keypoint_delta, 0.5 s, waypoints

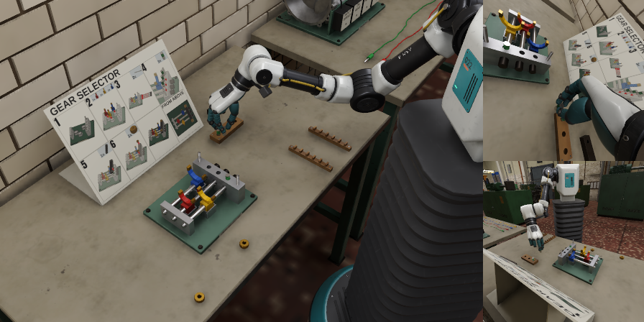R -39 1010 1114, 0 100 0, -93 0 -38, 4, tips 15 37 124, 24 54 126, 7 58 125, -10 41 61, -22 40 55. Base. Camera 1954, 1 72 69, 100 -1 0

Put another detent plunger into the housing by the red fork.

R490475386492500502508499493t501504498i499498499m500499500r500500500l500500500 B500501500
